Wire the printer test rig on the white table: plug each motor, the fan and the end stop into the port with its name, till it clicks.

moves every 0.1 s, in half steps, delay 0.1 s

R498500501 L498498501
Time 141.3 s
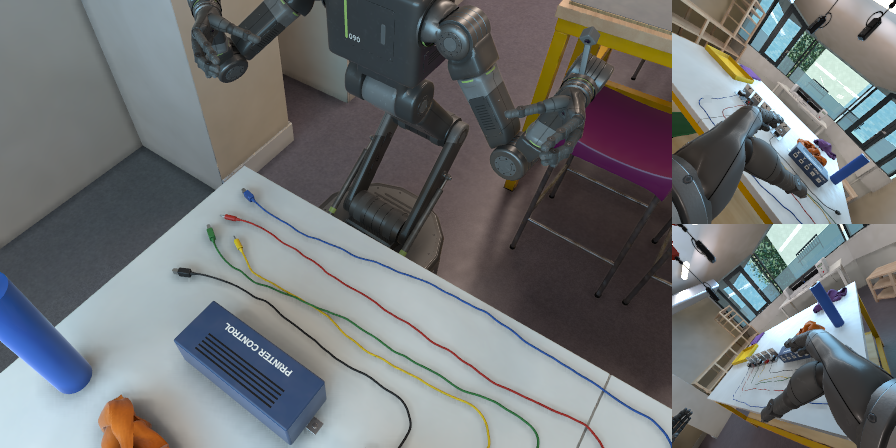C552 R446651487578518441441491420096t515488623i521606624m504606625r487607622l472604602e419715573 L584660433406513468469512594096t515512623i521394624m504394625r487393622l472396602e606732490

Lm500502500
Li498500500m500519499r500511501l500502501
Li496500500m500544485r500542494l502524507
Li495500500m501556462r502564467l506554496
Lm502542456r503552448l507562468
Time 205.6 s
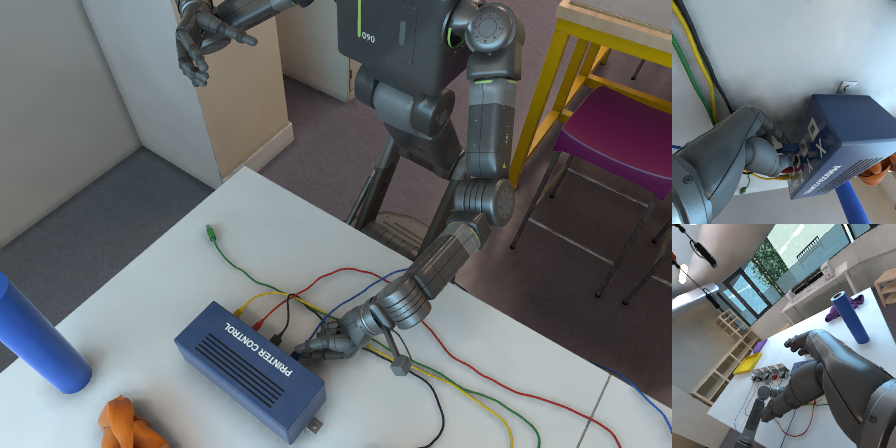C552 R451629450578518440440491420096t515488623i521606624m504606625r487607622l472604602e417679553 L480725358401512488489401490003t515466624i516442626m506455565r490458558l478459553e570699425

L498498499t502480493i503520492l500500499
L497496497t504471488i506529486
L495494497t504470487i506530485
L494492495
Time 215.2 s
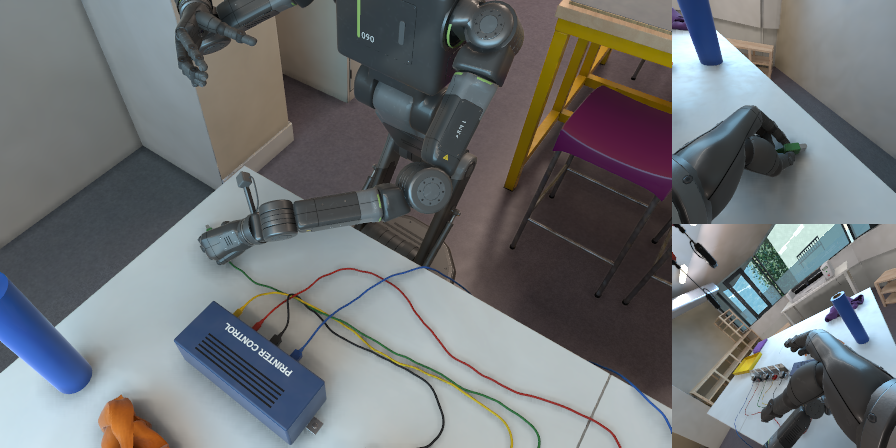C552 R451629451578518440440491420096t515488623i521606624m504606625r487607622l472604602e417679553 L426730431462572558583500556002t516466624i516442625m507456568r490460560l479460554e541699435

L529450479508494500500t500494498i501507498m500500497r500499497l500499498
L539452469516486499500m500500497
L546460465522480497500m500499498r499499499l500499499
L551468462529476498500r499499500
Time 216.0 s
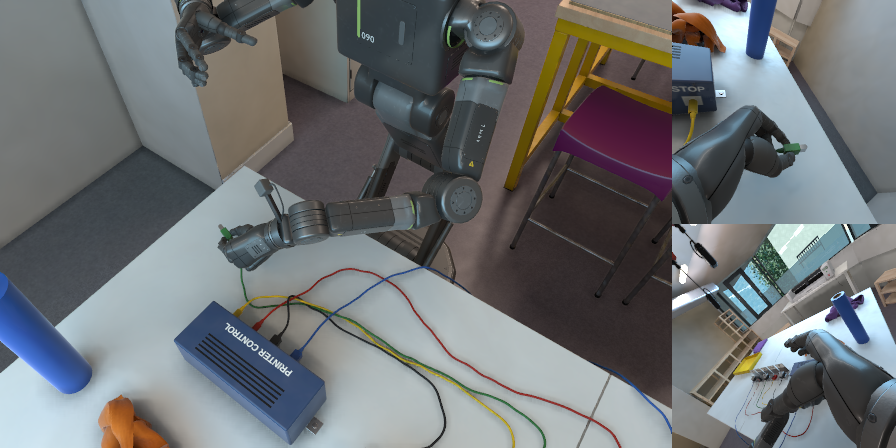C552 R451629451578518440440491420096t515488623i521606624m504606625r487607622l472604602e417679553 L441717418447553565566478572003t515467624i516442626m507455565r490458558l478459552e557701429

L554488457532472497500
L556488456535472498500
L556490458535472498500
L554492459533472498500
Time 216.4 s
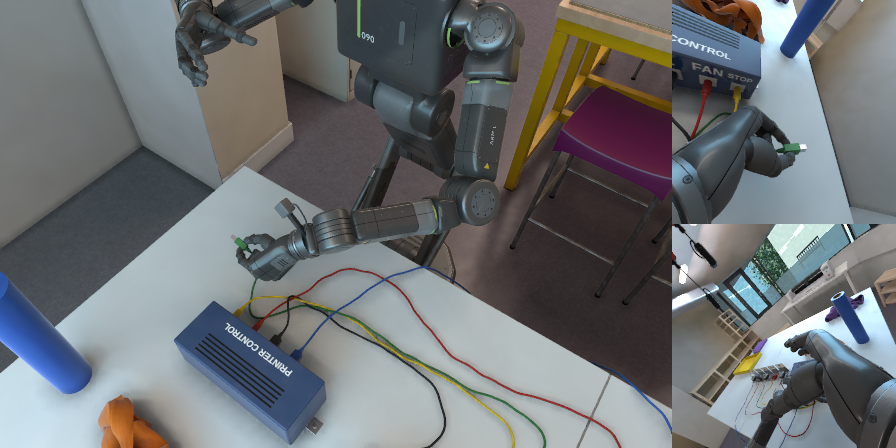C552 R451629451578518440440491420096t515488623i521606624m504606625r487607622l472604602e417679553 L451715409435539565551460576003t515467624i516442626m507455565r490458558l478459552e566703429

L554494457532472497500
L554496457532472497500
L554496457533472498500
L552498457533472498500t502493498i501507498m500500501l500500501
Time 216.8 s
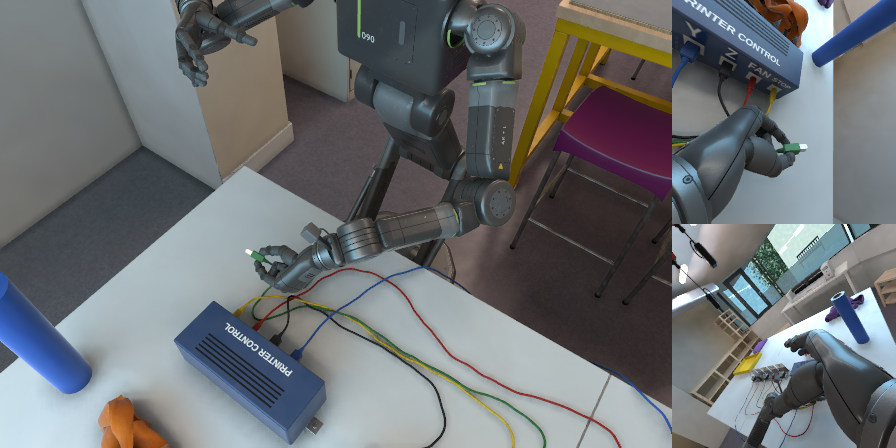C552 R451629450578518440440491420096t515488623i521606624m504606625r487607622l472604602e417679553 L461714400424527559536442573003t515467624i516442626m507455565r490458558l478459552e574704429

L554500457532472497500e537496497
L552500457534472496500
L552500457533472498500
L550504458533472498500
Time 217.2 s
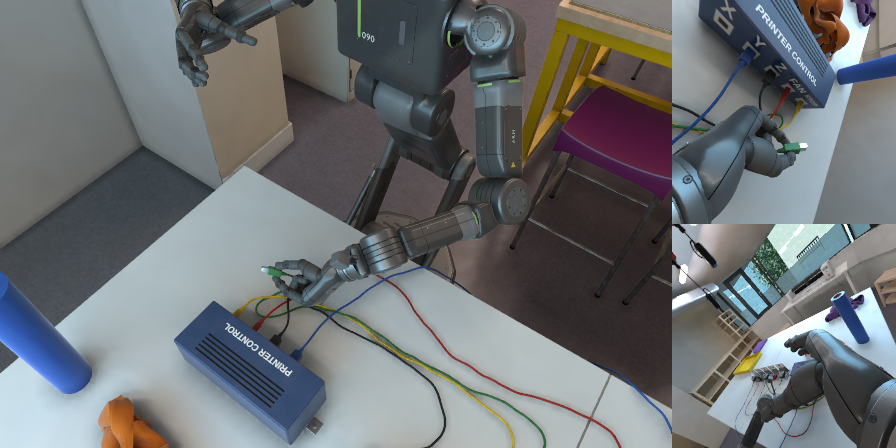C552 R451629450578518440440491420096t515488623i521606624m504606625r487607622l472604602e417679553 L470714391414517548521426564003t516467624i516442626m507455565r490458558l478459553e581704430

L549504456532472497500
L549506456534472496500
L549504456532472497500
L547506456533472498500
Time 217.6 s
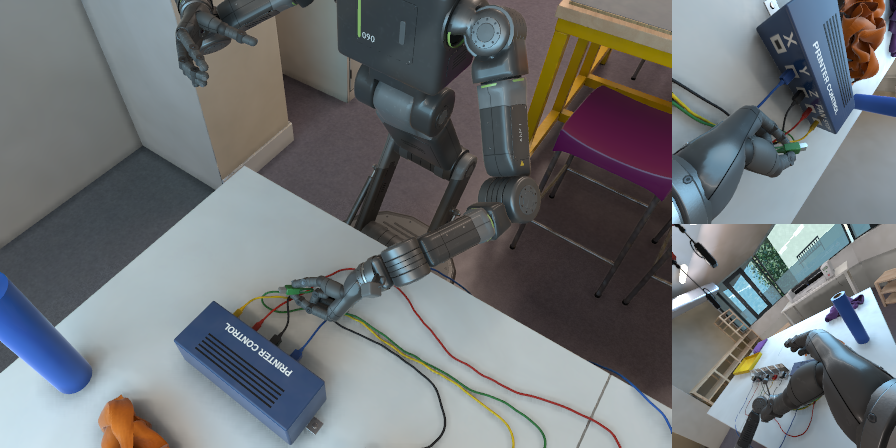C552 R451629450578518440440491420096t515488623i521606624m504606625r487607622l472604602e417679553 L479715382406509534509413548003t517467624i516442626m507455565r490458558l478459553e585703430

L547508455533470498500
L544512453532470497500
L542512454532472497500t499493499
L540512452532472497500
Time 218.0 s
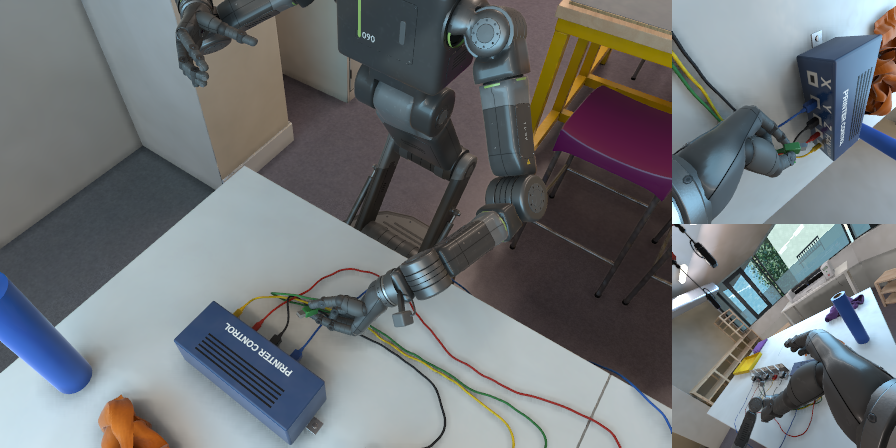C552 R451629450578518440440491420096t515488623i521606624m504606625r487607622l472604602e417679553 L488717372402505517500404529003t517467624i516442626m507455565r490458558l478459553e588702429

L537516451533472498500
L531520449533472498500
L522524449532472497500
L510524455530474497500
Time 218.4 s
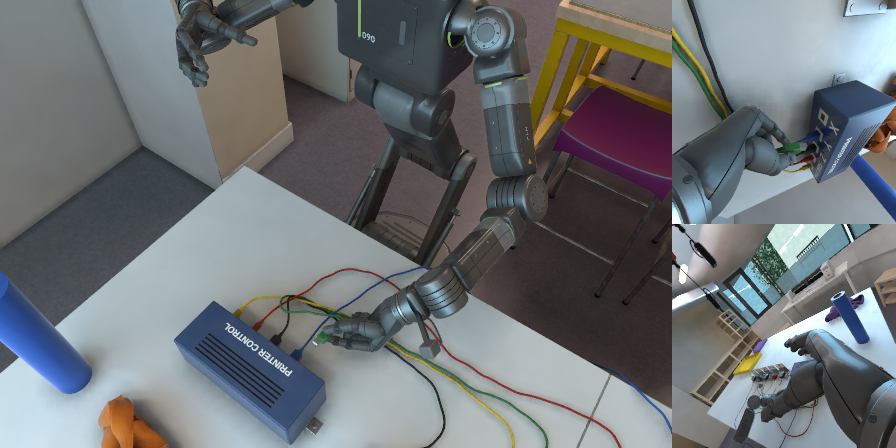C552 R451629450578518440440491420096t515488623i521606624m504606625r487607622l472604602e417679553 L494721361400505499495400507003t516466625i516442626m507455565r490458558l478459553e587701428

L499522461526478496500
L491516471518484499500
L490506482510490499500
L494502493
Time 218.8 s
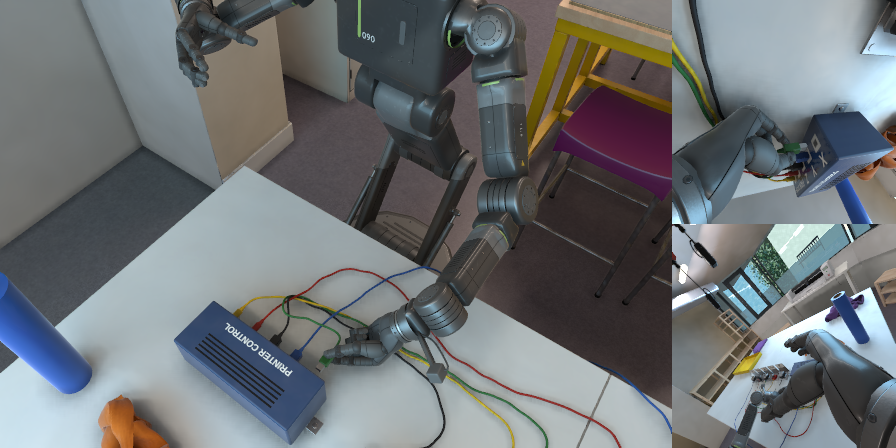C552 R451629450578518440440491420096t515488623i521606624m504606625r487607622l472604602e417679553 L493725354401507488494401492003t516466625i516442626m507455565r490458558l478459553e581699425

hold
L501498502
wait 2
L499496498497502497500
L496496495496504495500
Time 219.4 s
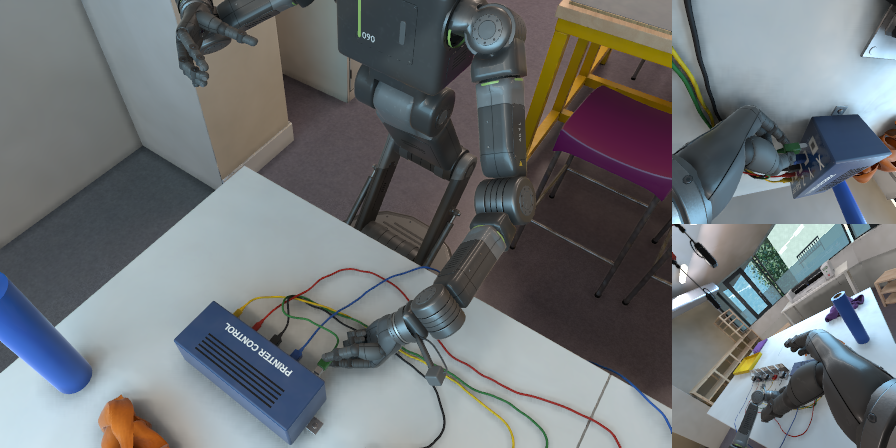C552 R451629450578518440440491420096t515488623i521606624m504606625r487607622l472604602e417679553 L492725354401507488494401492003t516466625i516442626m507455565r490458558l478459553e580699425

L493496490
L491498490
L493498492
L496498493
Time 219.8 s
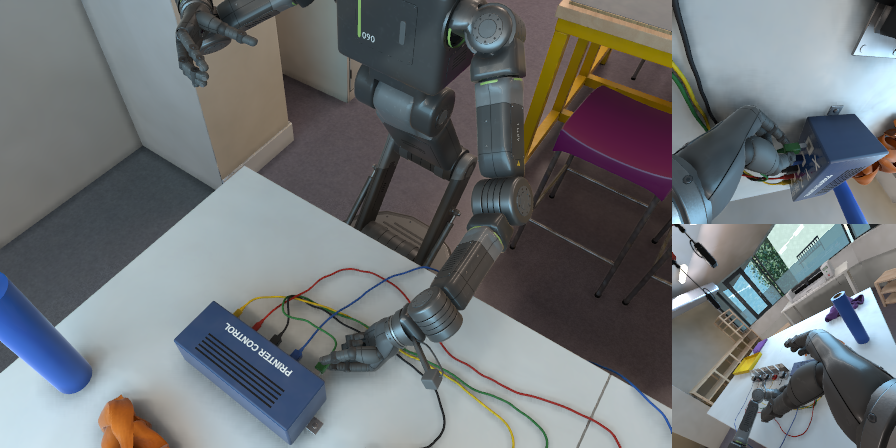C552 R451629450578518440440491420096t515488623i521606624m504606625r487607622l472604602e417679553 L491725352401509490492401493003t516466625i516442626m507455565r490458558l478459553e577697423

L496496495
L494496495
hold
L497496497
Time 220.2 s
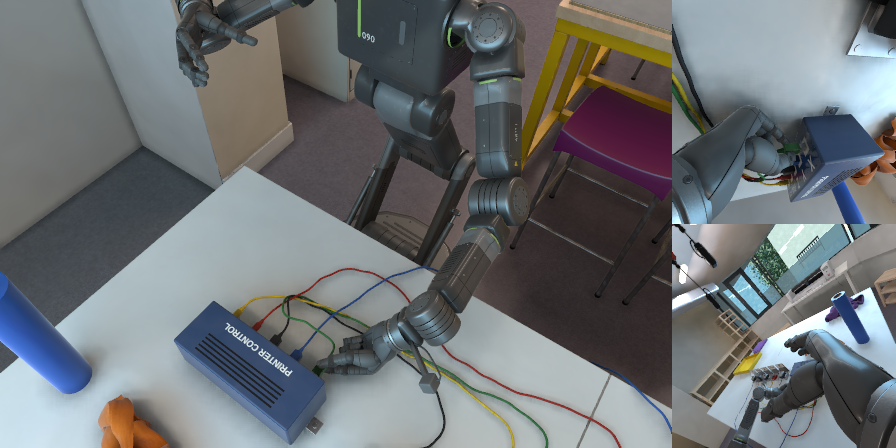C552 R451629450578518440440491420096t515488623i521606624m504606625r487607622l472604602e417679553 L490725351401509489491401493003t515466625i516442626m507455565r490458558l478459553e576696422

hold
L498496499t501493497i501508497
Lt502491497i502510497m500500499l501500499
Lt502490497i502511496m500500498r500499499
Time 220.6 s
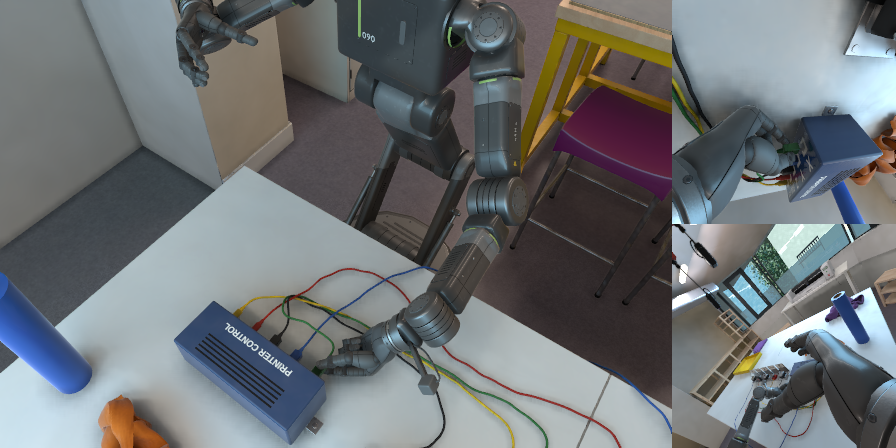C552 R451629450578518440440491420096t515488623i521606624m504606625r487607622l472604602e417679553 L490725350401509490491401493003t515466624i516442626m507455565r490458558l478459553e575696422

Lt502489497i502513496
Lt503481493i504520492
L497494497t504471488i506529486
L494492495t504470487i505530484
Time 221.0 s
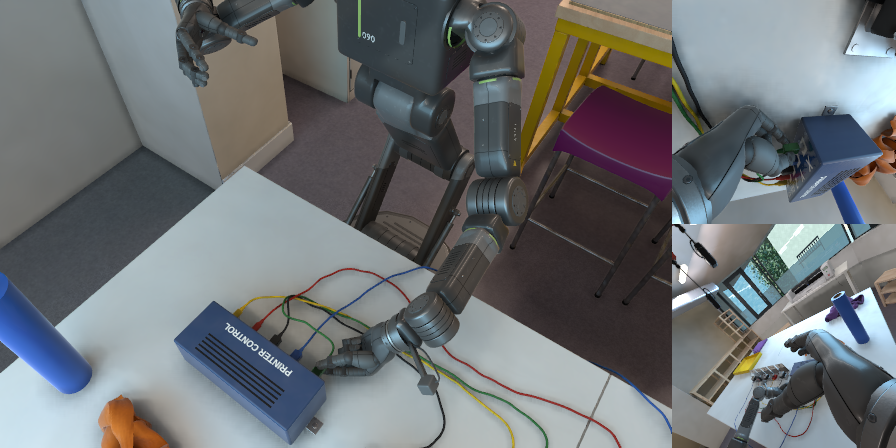C552 R451629450578518440440491420096t515488623i521606624m504606625r487607622l472604602e417679553 L490725350401509490491401493001t516465624i520442626m507455564r490457557l479459552e575696422

L493488492498500501500i502531483r500500499l500499499
L494490493t505471487i505531484
L494490495t506471487i506530485m500499499
L492488494
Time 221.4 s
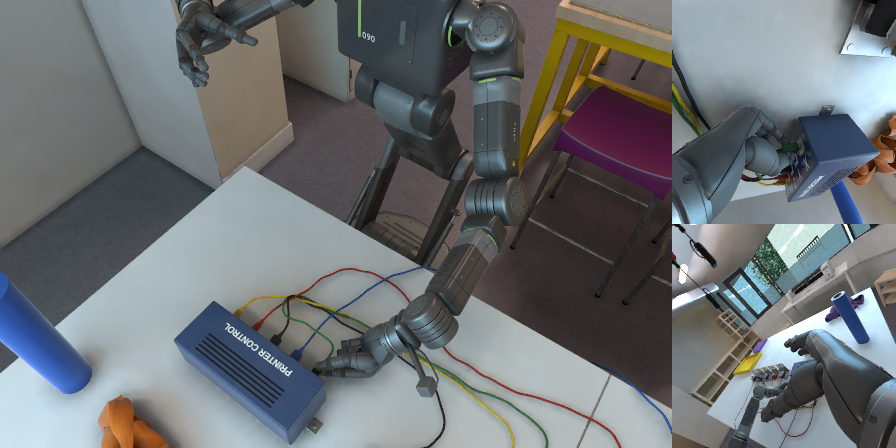C552 R451629450578518440440491420096t515488623i521606624m504606625r487607622l472604602e417679553 L489724349401510490491401493001t515465624i516442626m507455564r490458556l478458551e574695421

L491486492
L489486491
L488486489
L486486489
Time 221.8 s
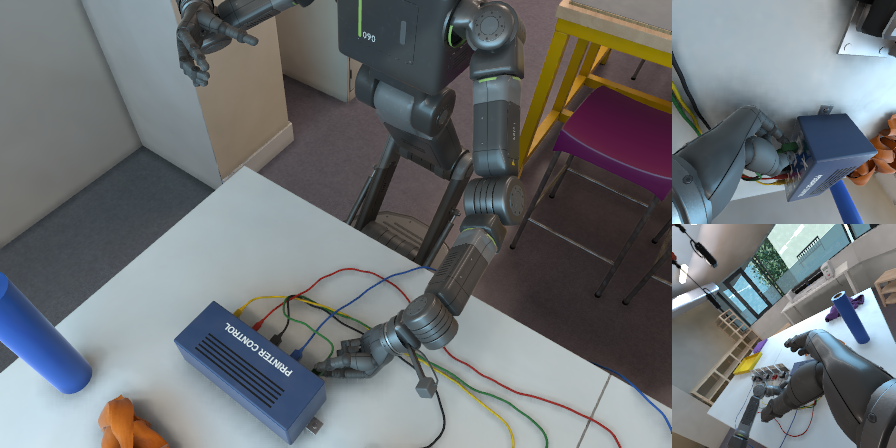C552 R452628451578518440440491420096t515488623i521606624m504606625r487607622l472604602e417679553 L489724349401510490490401493001t515464624i516442626m507455563r490458556l478458551e573694420

L486484488
L483482486
L485482486
L483482486t505474488i507533483r500499499
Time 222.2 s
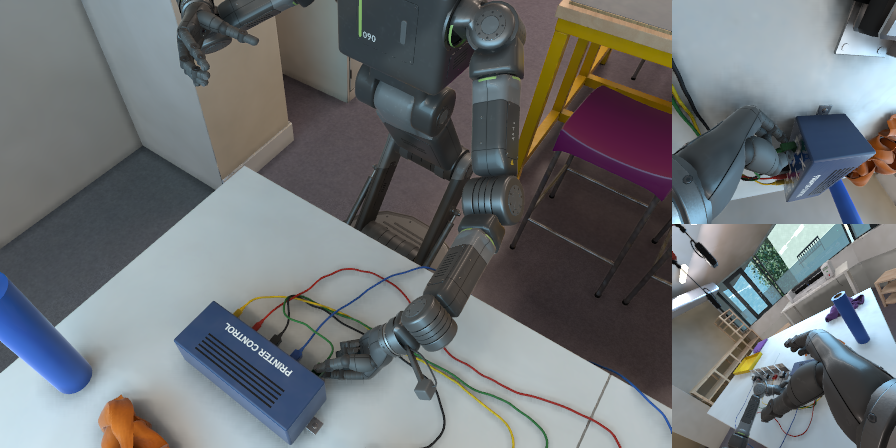C552 R452628451578518440440491420096t515488623i521606624m504606625r487607622l472604602e417679553 L489724348401511490490401493000t513461623i515439626m507454563r490458556l478458551e571693420

hold
L491482497t502477489i507536483
hold
hold
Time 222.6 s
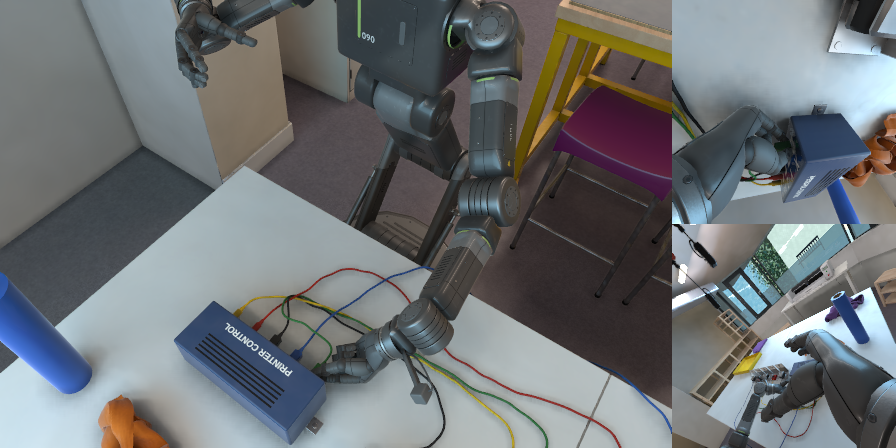C552 R451629450578518440440491420096t515488623i521606624m504606625r487607622l472604602e417679553 L487724346401511490490401493000t515459622i515437627m507454563r490457556l478458551e570692419

L493480498
L493480496
L492478494
L492478494
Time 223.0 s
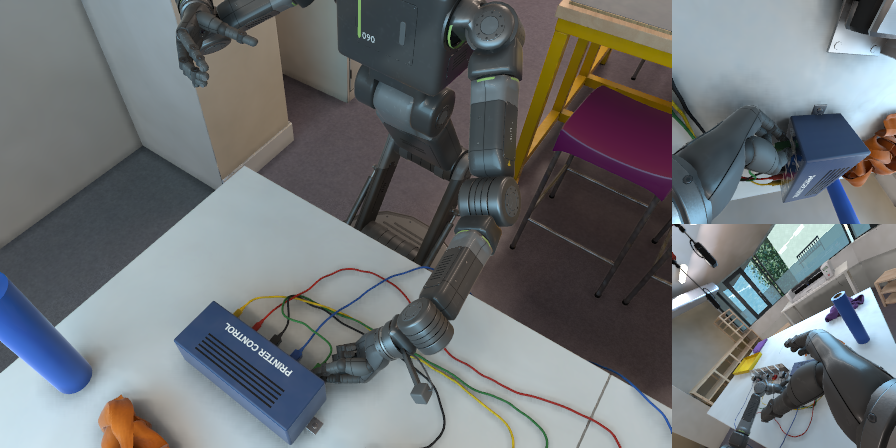C552 R451629450578518440440491420096t515488623i521606624m504606625r487607622l472604602e417679553 L487723346401511490490401493000t514459622i515437627m507454563r490457556l478458551e570692419

hold
Lt503479490
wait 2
L489478493
hold
L489476491
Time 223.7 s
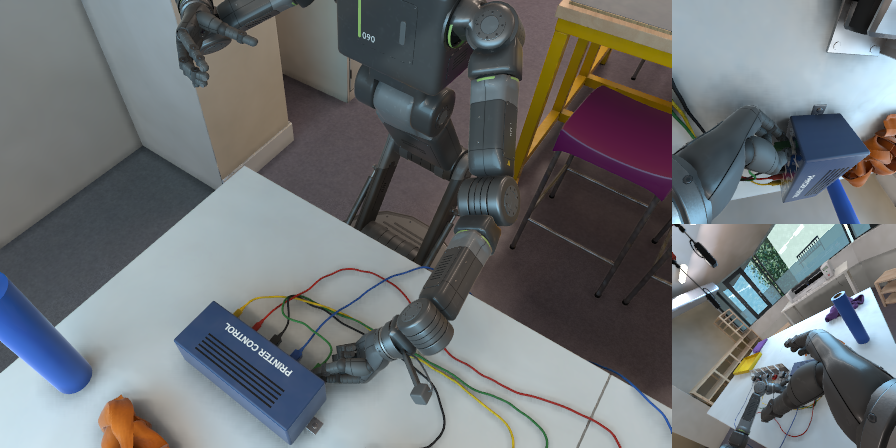C552 R452629450578518440440491420096t515488623i521606624m504606625r487607622l472604602e417679553 L487723346401511490489401492000t514458622i515436627m507454563r490457556l478458551e569691419

L487476491
L487476491
Lt503481491i507538482
L489476493t505478489
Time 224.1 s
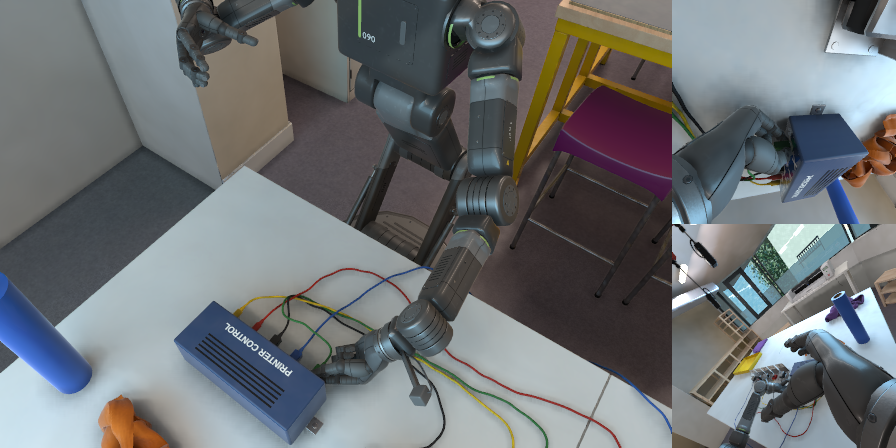C552 R452629450578518440440491420096t515488623i521606624m504606625r487607622l472604602e417679553 L487723346401512490489401492000t513458622i515436627m507454563r490457556l478458551e569691419

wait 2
L493488498
L498498501t503484493i505530488
L501504504t501494498i501510498
L501506504t499500500i499499500
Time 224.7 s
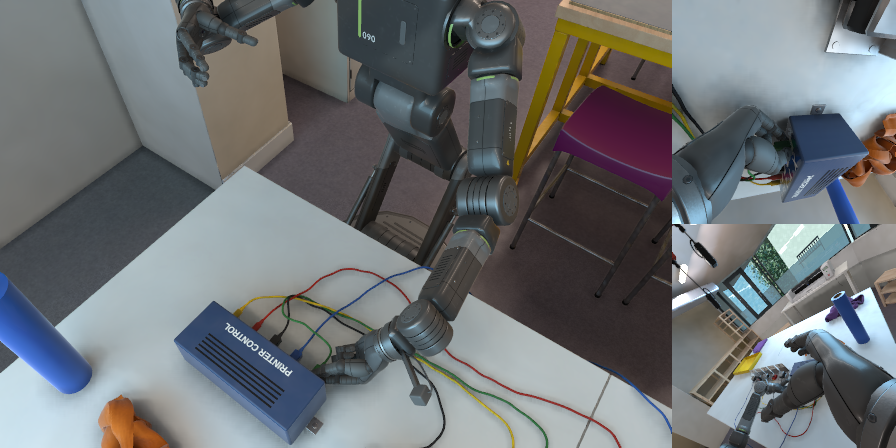C552 R451629450578518440440491420096t515488623i521606624m504606625r487607622l472604602e417679553 L487724346401510490490401493000t514459622i516437627m507454563r490457556l478458551e569692419

L501504504t499500499i499497500
Lt499500499i499497500
Lt500500499i500497500
Lt500503500i499495499m500500502r500501501l500501501
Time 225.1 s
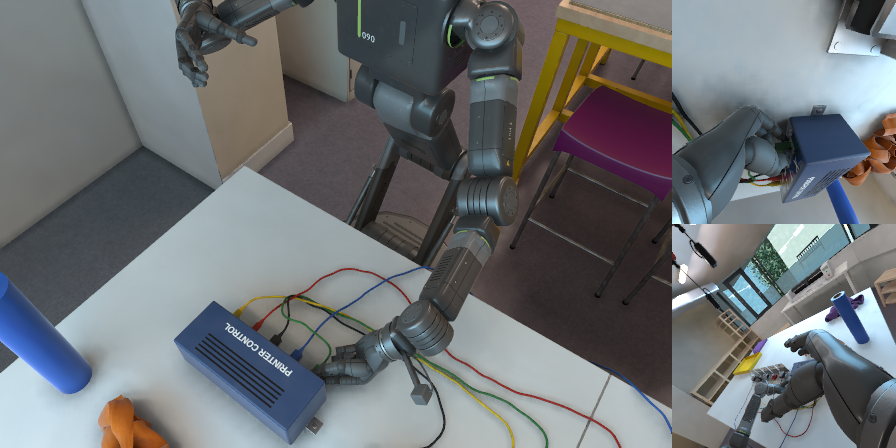C552 R451629450578518440440491420096t515488623i521606624m504606625r487607622l472604602e417679553 L487724346401509490491401494003t513463622i515434627m507455563r490457556l478458551e570692420

Lt501507501i500499499m500502506r500501502l500500503
Lt501508502i500502499m500501504r500502506l500501504
Lm499501507r500501504l501502506
L503496503t501504501i500503499m499499504r500501506
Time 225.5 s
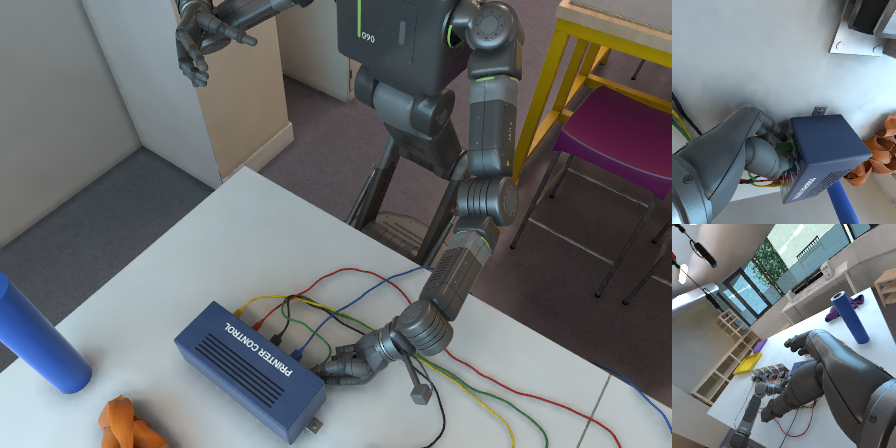C552 R451629450578518440440491420096t515488623i521606624m504606625r487607622l472604602e417679553 L487725346401509490491401494010t514469624i515433626m507456567r490459560l478459554e570693420

L507496508t502503501i500502499m499499504r500501505l500501502
L512498517m500500502l500500502
L516500525t501500500i500501500m500500502
L516500526t500498500m500500502r500500501
